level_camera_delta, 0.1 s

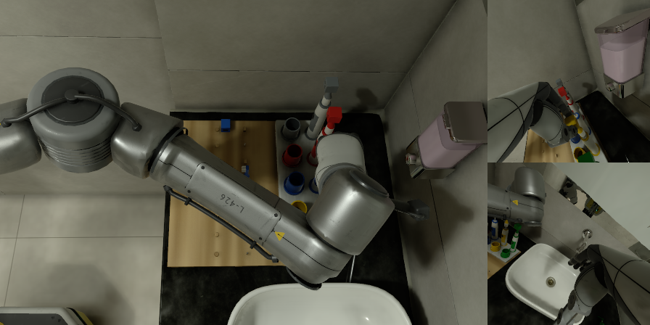R -3 538 -75, 0 100 0, 100 0 0, 104, tips 9 -10 133, 25 112 135, 7 113 135, -11 113 131. L 197 679 265, 18 98 3, 2 3 -100, 6, tips 16 -35 134, 17 -65 135, 7 -49 68, -12 -47 60. Camera 926, 4 92 39, 100 -5 0

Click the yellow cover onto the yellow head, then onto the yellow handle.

R500500500500500500500 L500502500500500500494t505464483i507536481m500500500r500501500
